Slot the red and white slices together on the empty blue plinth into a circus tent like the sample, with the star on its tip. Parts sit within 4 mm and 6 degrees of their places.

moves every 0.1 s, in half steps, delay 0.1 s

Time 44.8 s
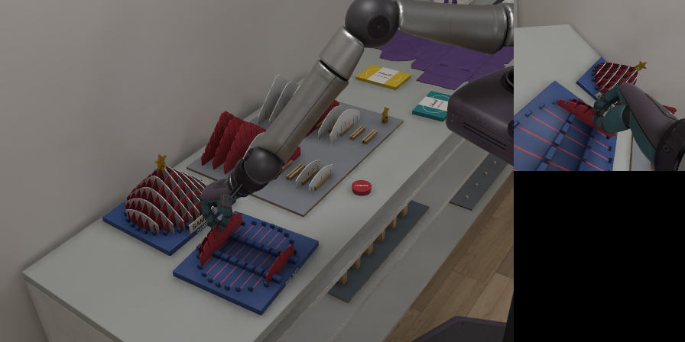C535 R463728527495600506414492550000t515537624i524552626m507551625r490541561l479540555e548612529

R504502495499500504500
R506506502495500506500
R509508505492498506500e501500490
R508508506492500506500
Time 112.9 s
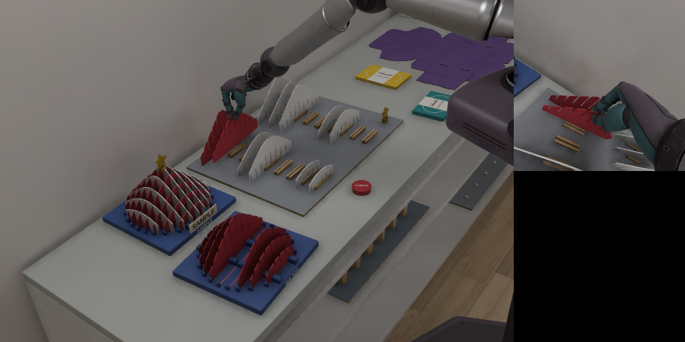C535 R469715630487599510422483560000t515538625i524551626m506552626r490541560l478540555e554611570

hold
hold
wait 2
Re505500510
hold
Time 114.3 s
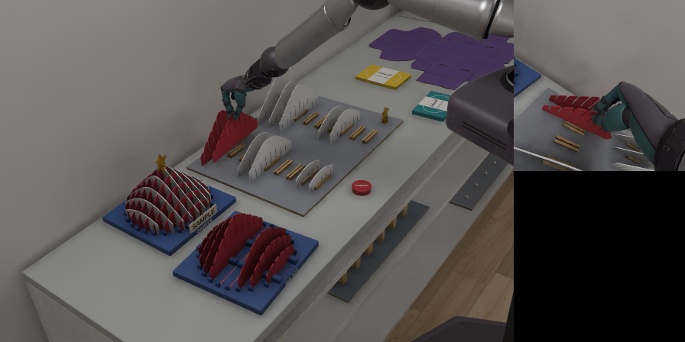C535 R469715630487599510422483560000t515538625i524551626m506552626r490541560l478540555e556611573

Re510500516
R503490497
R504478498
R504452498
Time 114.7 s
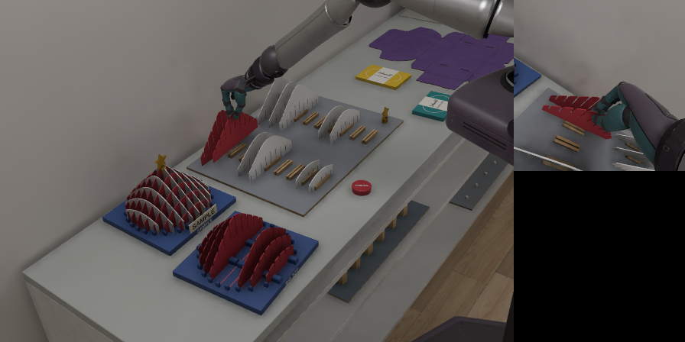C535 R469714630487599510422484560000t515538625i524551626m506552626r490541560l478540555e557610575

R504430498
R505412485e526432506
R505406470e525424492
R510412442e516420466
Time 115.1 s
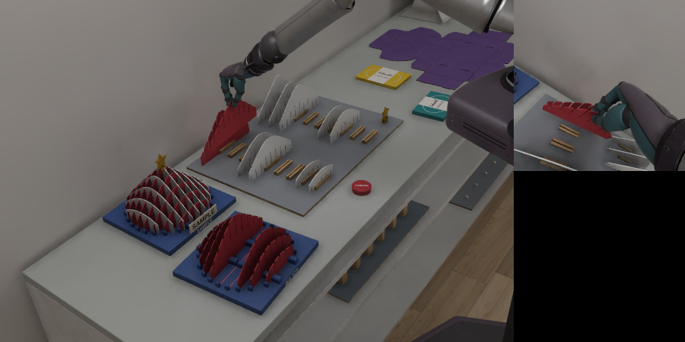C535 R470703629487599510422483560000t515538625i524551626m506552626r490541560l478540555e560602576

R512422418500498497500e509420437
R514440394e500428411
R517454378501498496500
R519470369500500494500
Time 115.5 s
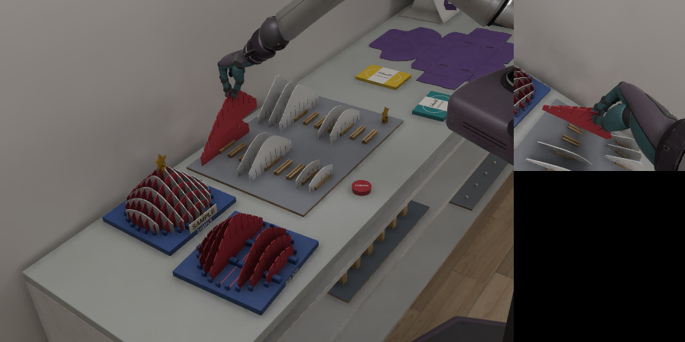C535 R471690615487599510421484560000t515538625i524550626m506552626r490541560l478540555e561588566

R521480365
R519486364498500496500
R520490362500500494500
R519490364
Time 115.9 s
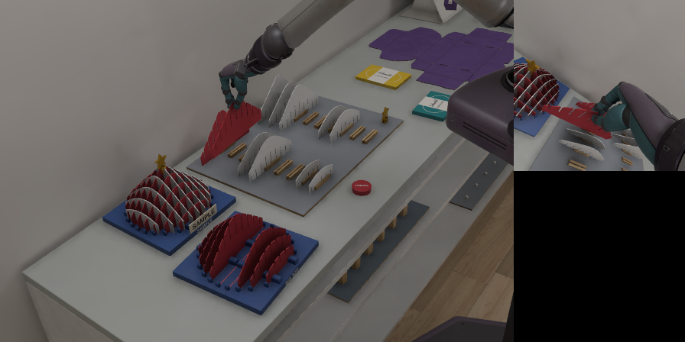C535 R474687592490599509421486559000t515538625i524550626m506552626r490541560l478540555e561580544

R520492362501500496500
R520492362500500497500e523484409
R520492362500500494500e525484421
R519492364e528486430
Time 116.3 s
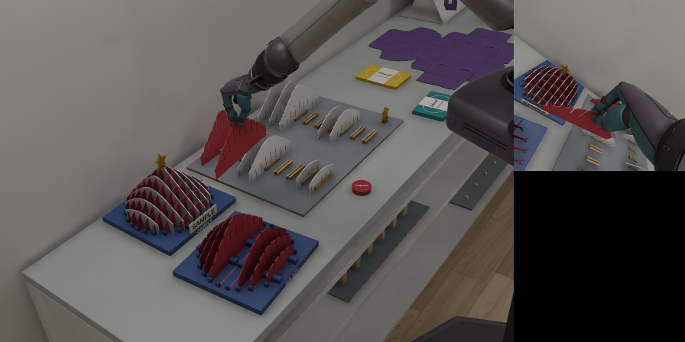C535 R477685568492599509421488560000t515538625i524550626m506552626r490541560l478540555e564577525

R518492362500498494500
R519496361
R519498361
R519508364500500497500
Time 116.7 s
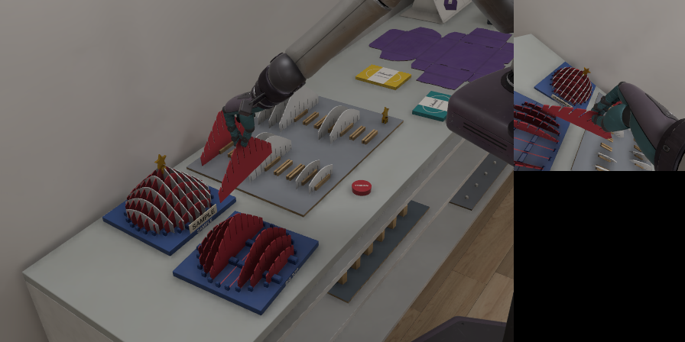C535 R480685544494599509420490559000t515538625i524550626m506552626r490541560l478540555e569575513

R518520371500500494500e512514449
R516538385e501526459
R514554407
R512574434
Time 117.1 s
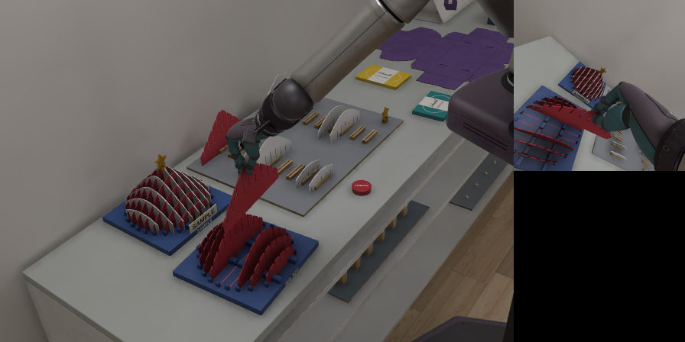C535 R483689522497600509420492559000t515538625i524550626m506552626r490541560l478540555e572577503

R508588460
R506592481t502507498m500497498
R502586491
R501566498
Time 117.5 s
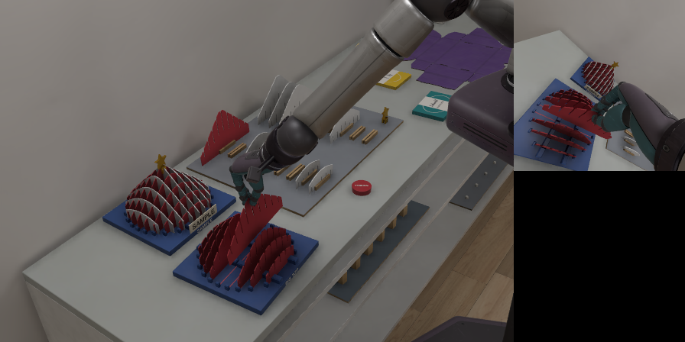C535 R483702515497600509420492559000t515538625i524550626m506552626r490541560l478540555e569587495

R502544501
R503524503
hold
hold
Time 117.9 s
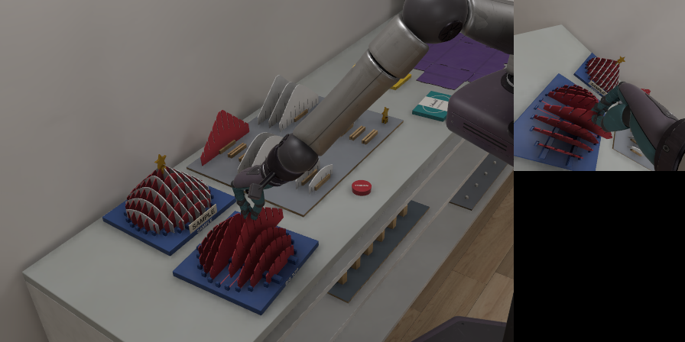C535 R483712515497600509420492559000t515538625i524551626m506551625r490541560l478540555e567595492

hold
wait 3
R500504503496496502500
R499508504492494503500
R498510506492494503500
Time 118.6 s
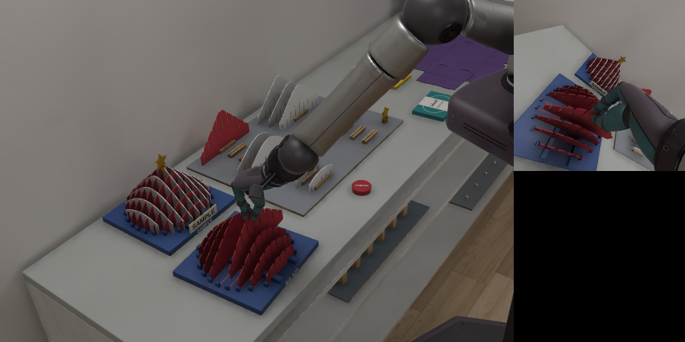C535 R483712515496600508419493558000t515538625i524551626m506551625r490541560l478540555e567595491

R500508503
R500510500
R501512498
R500514497
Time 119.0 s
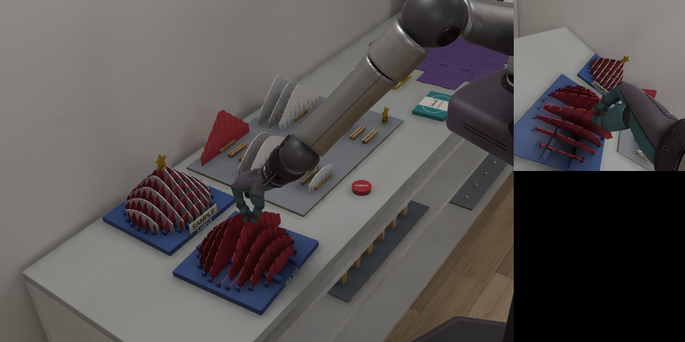C535 R483714515495600505418493557000t515538625i524551626m506551625r490541560l478540555e566596491

R500514494
R499512492502500501500
R498506490
R499502492502500504500
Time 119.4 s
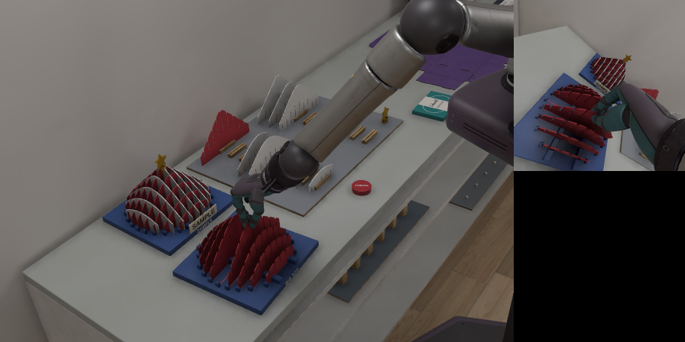C535 R482717514495600505418493557000t515538625i524551626m506551625r490541560l478540555e566599490

R500500494
R504504498499500504500
R507506504498500506500
R510508506495500506500
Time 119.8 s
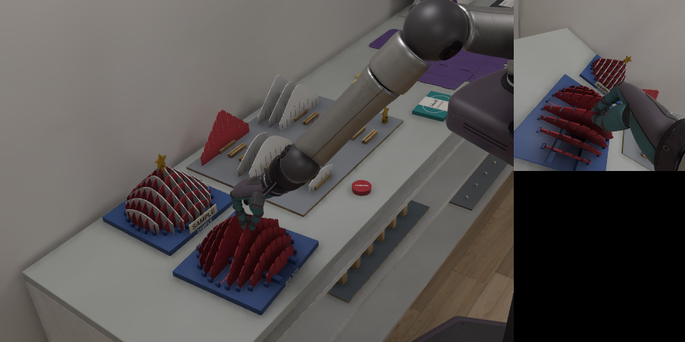C535 R482717514493600505418491557000t515538625i524550626m506551625r490541560l478540555e567601488

R509508508
R506506505496500502500
hold
R503500503499500502500
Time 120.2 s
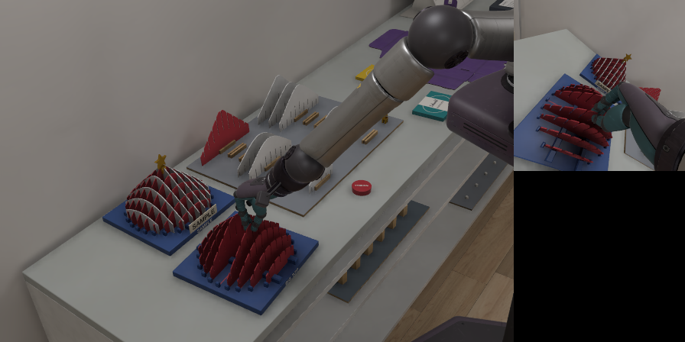C535 R483719514491600503418490557000t515538625i524550626m506551625r490541560l478540555e568603485

hold
hold
hold
hold
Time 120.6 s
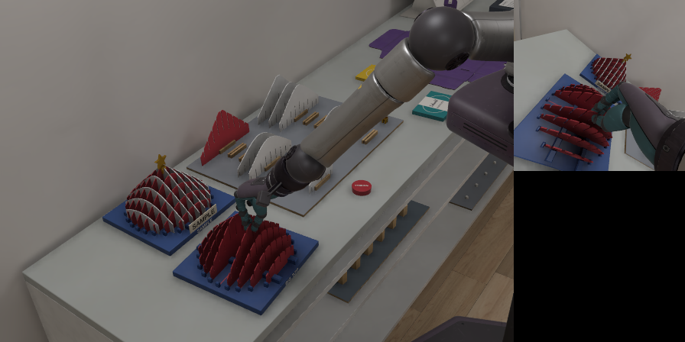C535 R483719515490599503418490557000t515538625i524550626m506551625r490541560l478540555e568603484

hold
R500500503
hold
hold
Rt500507498m500498499
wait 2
Rt500504499i500499500m500499500
Rt501500500i500501500m500499500
Rt500498500i500502500m500502500
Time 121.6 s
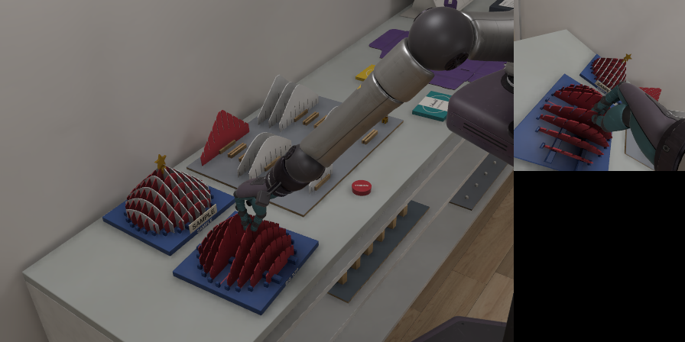C535 R483719515490599503418490557000t515538625i524551626m506552625r490541560l478540555e568603485

Rt500496500i500506501m500504500
Rt500490500i499512500m500511500r500500501l500500501
Rt500493500i500511500r500500502l500500502
Rt500497500i500506499
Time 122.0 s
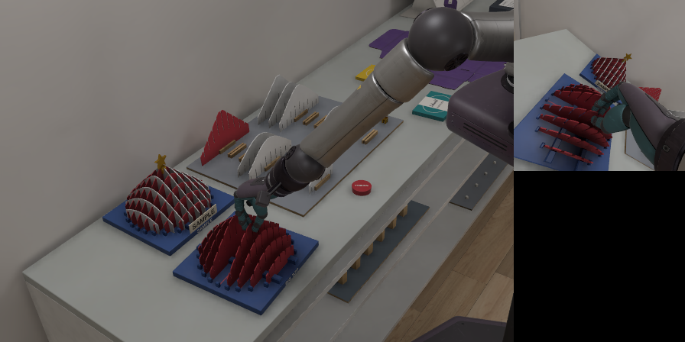C535 R483719515490599503418490557009t515533625i524557627m506557626r490541561l478540555e568603485

Rt500501499r500500502l500500502
Rr500500502
Rr500500502
hold
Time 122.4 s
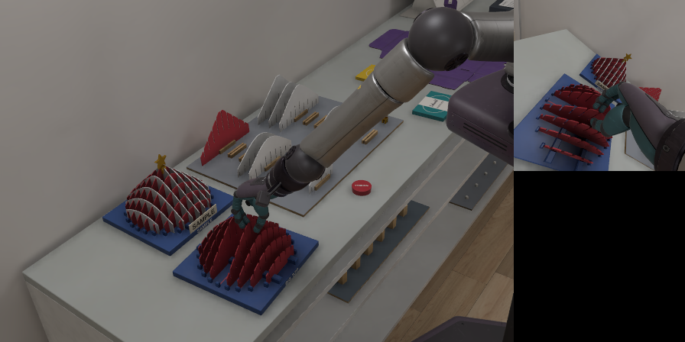C535 R483719515490599503418490557018t515530624i523563626m506563626r490541564l478540558e568603485

Rr500499501l501499501
Rr500499501
hold
R502492501r500500501
R502482501r500500501
R502464504
R501444511
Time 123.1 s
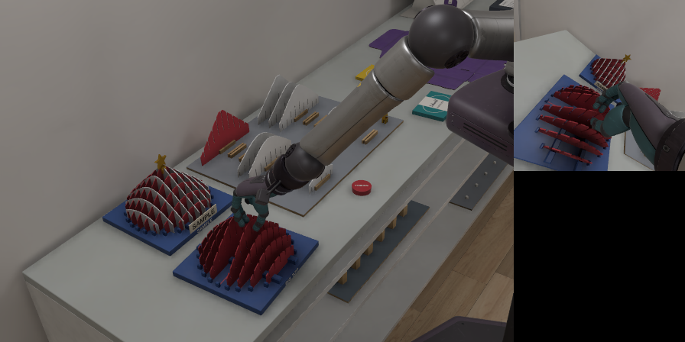C535 R483717515490599503418490557018t515530624i523563626m506563626r490540566l479539559e568602485

R497432529
R494432553
R488442579
R484456605502502501500
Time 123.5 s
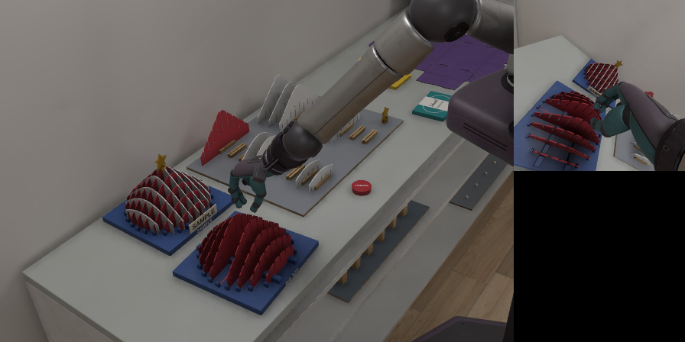C535 R482707521490599503418490557018t515530624i523563626m506563626r490540566l479539559e569593490

R480470622
R479484632504502501500
R479496635
R479502635
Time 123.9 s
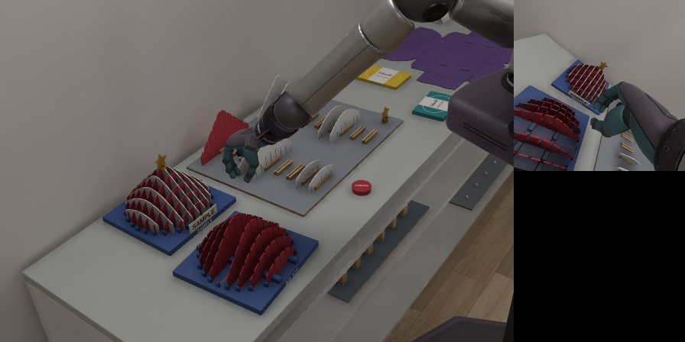C535 R478702538490599504419489558018t515530624i523563626m506563626r490540566l479539559e565589500

R479506635502502501500
R479506635503502503500
R479506635
R479504635503502503500
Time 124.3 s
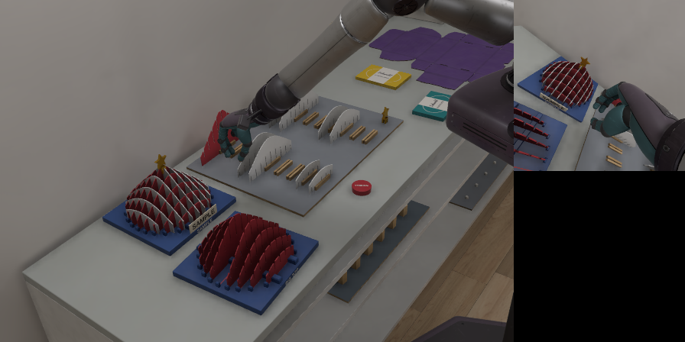C535 R474703565489599506420488558018t515530624i523563626m506563626r490540566l479539559e558591515

R479504635
R479504635503502503500
R479504635
R479506635e502524649
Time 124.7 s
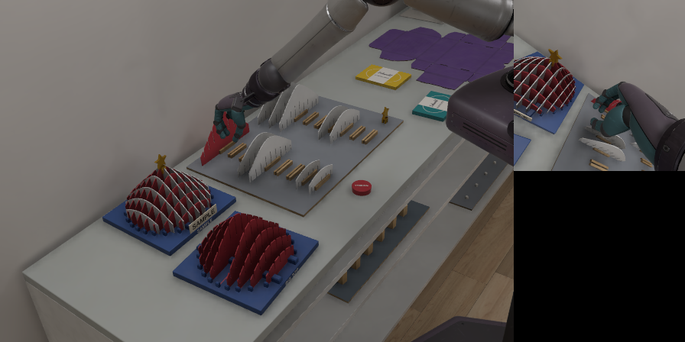C535 R470704588489599507420487559018t515530624i523563626m506563626r490540566l479539559e553594534

R479506635503502503500e514530662
R479504635e526542664
R479504632502502504500e534558658
R479504629502502504500e540572644
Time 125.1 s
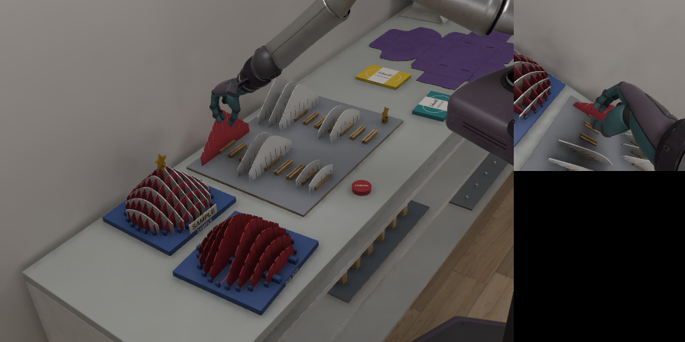C535 R465706611488599509421486559018t515530624i523563626m506563626r490540566l479539559e555599561

R482508616
R485510600
R490512576
R497514550502500501500
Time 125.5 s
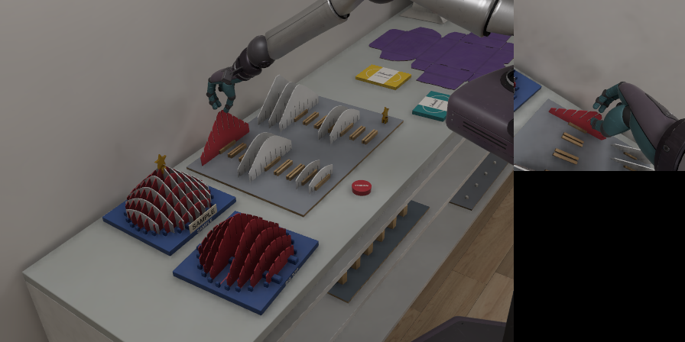C535 R462708629488599509421485560018t515530624i523563626m506563626r490540566l479539559e561612584

R501510527
R502506510
hold
hold
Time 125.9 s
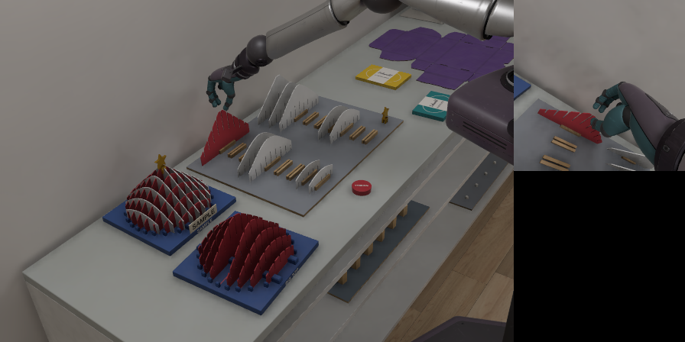C535 R461710636487599510421484560018t515530624i523563626m506563626r490540566l479539559e563619588

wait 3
R504496498
R505494497
hold
hold
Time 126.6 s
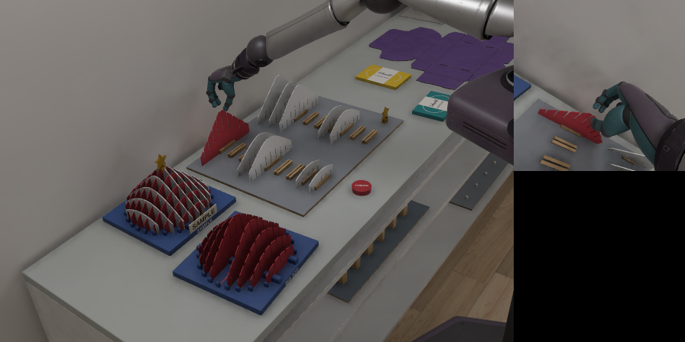C535 R461710636487599510421484560018t515530624i523563626m506563626r490540566l479539559e563619588

R503498497
hold
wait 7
R502510501502502501500
R500522503
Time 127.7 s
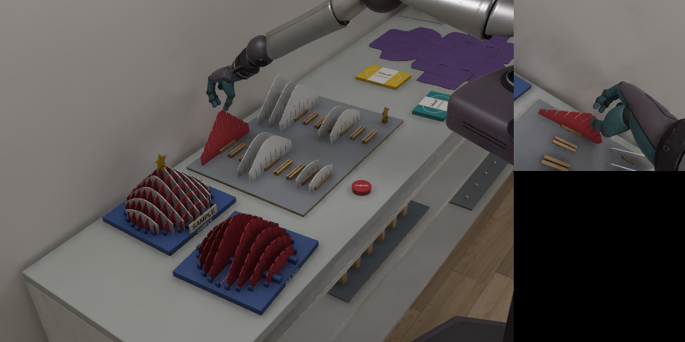C535 R461710636487599510421484560018t515530624i523563626m506563626r490540566l479539559e563619588

R502532501
R502530501500500503500
R507526498
R505518497
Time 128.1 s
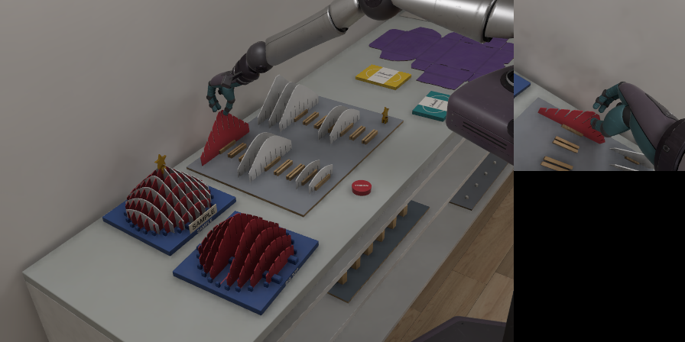C535 R461714636487599510422483560018t515530624i523563626m506563626r490540566l479539559e562623587

R507510495500500500500
hold
hold
Rt500504501i500495500m500494500
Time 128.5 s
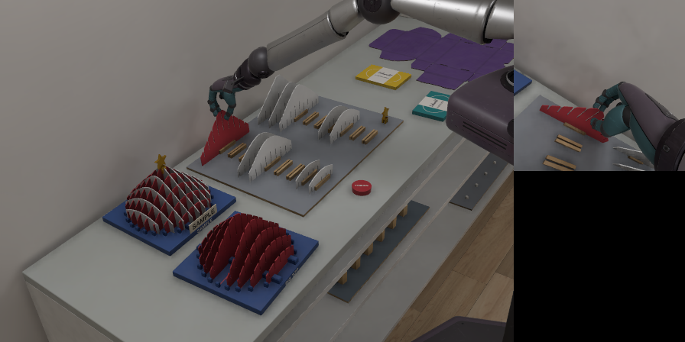C535 R461717636486599510422483560018t515530624i523563626m506563626r490540566l479539559e562625587

hold
Rt500505500i500494500m500494499
Rt500506500i500494500m500494500
Rt500506500i500494500m500494500
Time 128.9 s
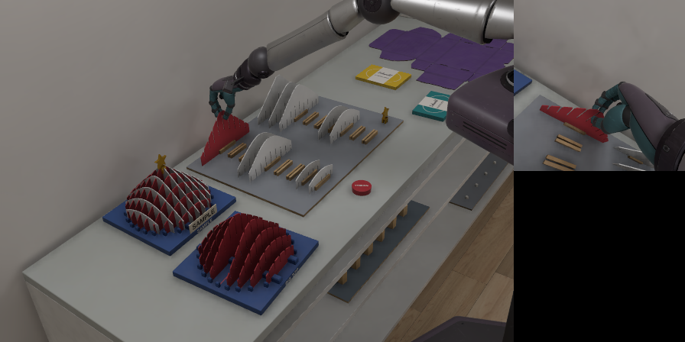C535 R461717636486599510422483560009t515534625i524558626m506557626r490540566l479539559e562625587

Rt500505500i500494500m500495500
Ri500498499m500498499
R503490500t500505498i499498498m500498498r500500498l500500499
R503482500i499498498r500500497l500500498
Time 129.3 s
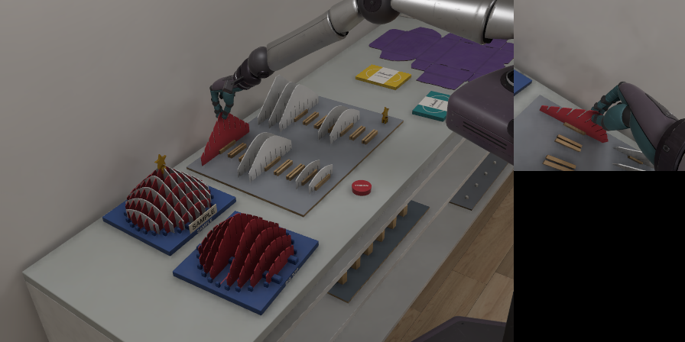C535 R461717636486599510422483560000t515538625i524552626m507553626r490540566l479539559e562625587

R503474500l500500497
R504472498r500500497
R505472497
R504474498
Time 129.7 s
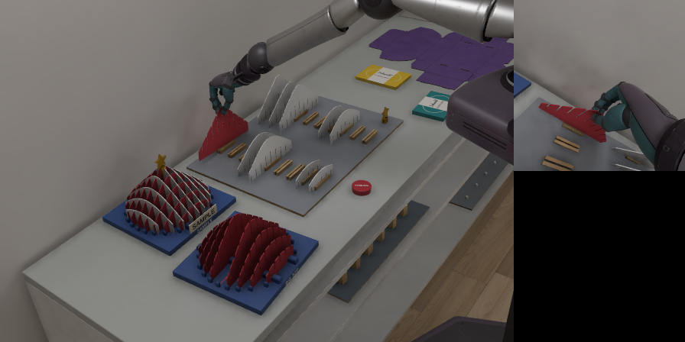C535 R461713636486599510422483560000t515539624i524553625m507553625r490540562l478539556e562622587

hold
Rr500501499l501501499
hold
R504496498
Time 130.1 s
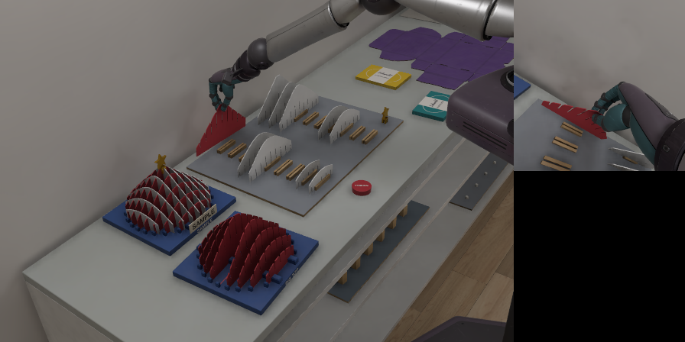C535 R461711636486599510422483560000t515539624i524553625m507553625r490541561l479540555e562619587

hold
hold
R503486500
R503474500
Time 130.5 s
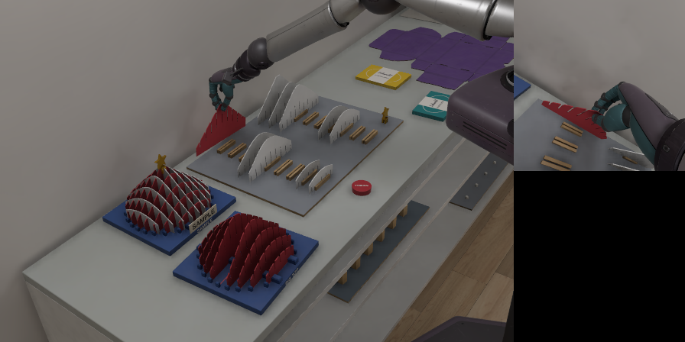C535 R461711636486599510422483560000t515539624i524553625m507553625r490541561l479540555e562619587

R503450500
R504428498
R504402498
R505386494
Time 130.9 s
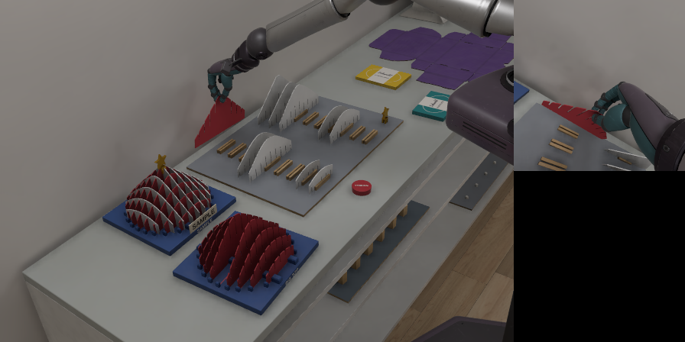C535 R461704636486598510422483560000t515539624i524553625m507553625r490541561l479540555e563614587

R506388481e526426501
R507398464
R512416439500498497500
R516430416
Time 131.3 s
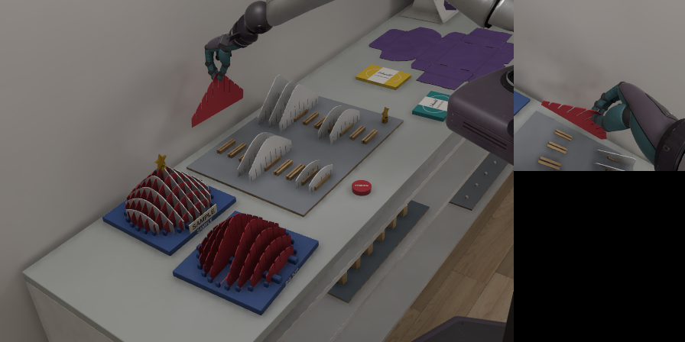C535 R462684633486598510422483560000t515539624i524553625m507553625r490541561l479540555e567600587

R518448392500498497500
R520464378500498497500
R522480369500498494500
R524490368500498494500e495446420
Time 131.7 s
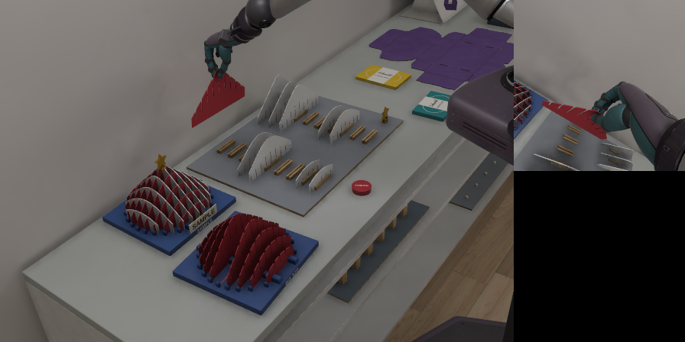C535 R464676614487599510421484559000t515539624i524553625m507553625r490541561l479540555e568585576

R524494368500498494500
R524496368
R522498366500498494500
R523498365
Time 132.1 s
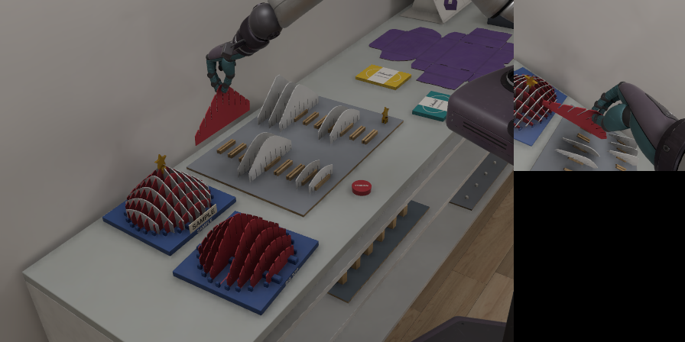C535 R468675592490599510420486558000t515539624i524553625m507553625r490541561l479540555e568576561

R522498366500498494500
R524498368e505480433
R522498366500498497500
R525500366501496496500
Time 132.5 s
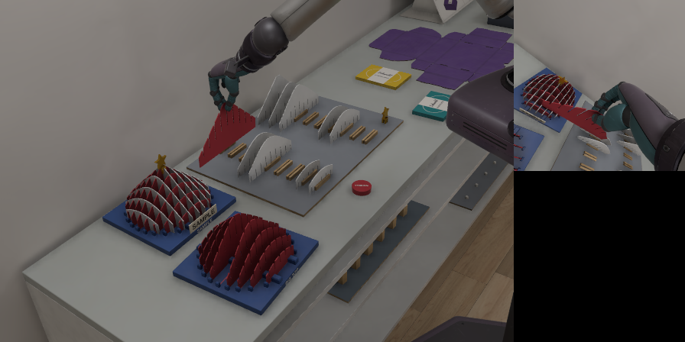C535 R471675568492599510419488557000t515539624i524553625m507553625r490541561l479540555e568571548

R523500365
R522502366500498494500
R522508366498498496500
R522514369498498496500
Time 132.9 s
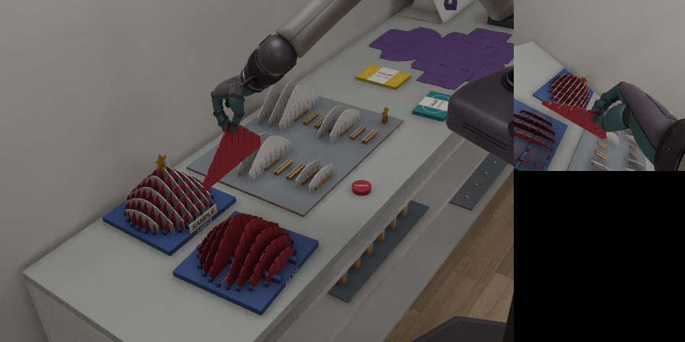C535 R474675548494599510418490556000t515539624i524553625m507553625r490541561l479540555e569569537

R521530376
R518544389501498496500e482530450
R514562412
R512576437500498497500
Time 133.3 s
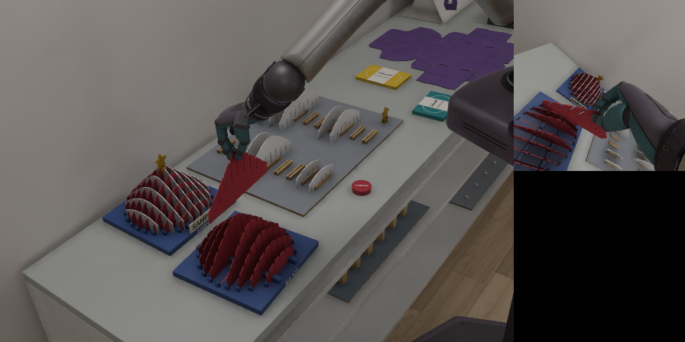C535 R478681524497599510417492555000t515539624i524553625m507553625r490541561l479540555e568571527

R510592464
R506600481
R504596493
R503582500
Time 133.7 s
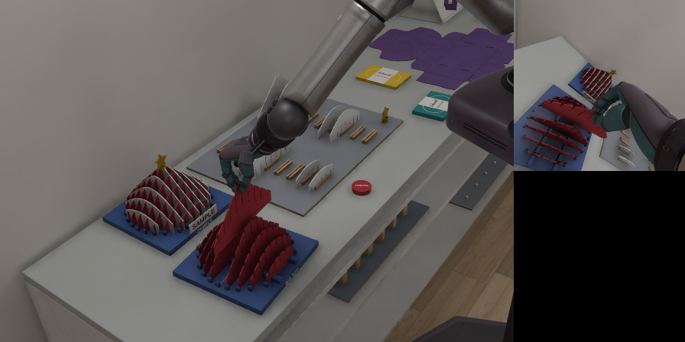C535 R479695518498600510417493555000t515539624i524553625m507553625r490541561l479540555e563580520

R503560500
R504540501
R503520500
hold
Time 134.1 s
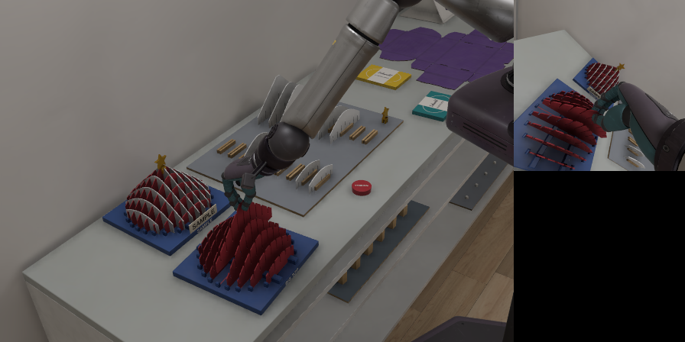C535 R479707518498600509416493555000t515539624i524553625m507553625r490541561l479540555e559588516

hold
hold
hold
hold
